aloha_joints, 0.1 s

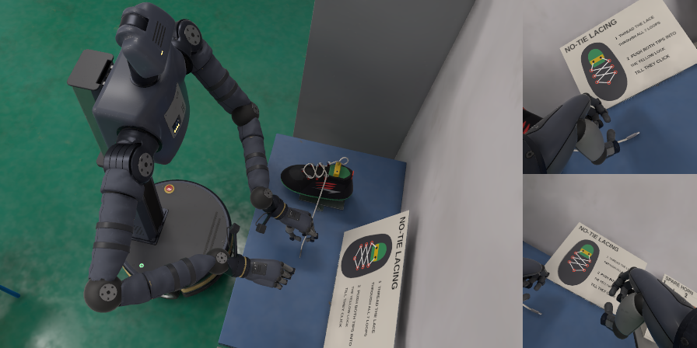R joints 21 79 -50 120 -11 -31 98, 527 -322 170, 49 17 -86, 87 -1 49, 5, tips 18 33 107, 18 61 108, 6 44 74, -10 40 66, -21 39 60. L joints 40 -4 -74 72 -18 -63 87, 572 -155 48, 34 -20 -92, -94 -2 -34, 6, tips 17 -31 105, 18 -60 107, 7 -44 74, -10 -40 66, -22 -39 59. Torso joints 758. Base. Camera 519 -817 1637, -8 48 -87, 97 23 4
[0.698, -0.075, -1.288, 1.248, -0.306, -1.104, 1.514, 0.06, 0.017, -0.031, 0.105, 0.018, -0.060, 0.107, 0.007, -0.044, 0.074, -0.010, -0.040, 0.066, -0.022, -0.039, 0.059, 0.370, 1.378, -0.880, 2.102, -0.196, -0.549, 1.713, 0.05, 0.018, 0.033, 0.107, 0.018, 0.061, 0.108, 0.006, 0.044, 0.074, -0.010, 0.040, 0.066, -0.021, 0.039, 0.060, 0.758, 0.000, 0.000, 0.000]

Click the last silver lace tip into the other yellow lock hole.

[0.722, -0.084, -1.333, 1.209, -0.294, -1.085, 1.573, 0.00, 0.018, -0.038, 0.103, 0.019, -0.054, 0.105, 0.007, -0.044, 0.072, -0.010, -0.040, 0.064, -0.022, -0.039, 0.057, 0.370, 1.379, -0.879, 2.104, -0.197, -0.549, 1.713, 0.05, 0.018, 0.032, 0.107, 0.018, 0.061, 0.108, 0.006, 0.044, 0.074, -0.010, 0.040, 0.066, -0.022, 0.039, 0.059, 0.758, 0.000, 0.000, 0.000]
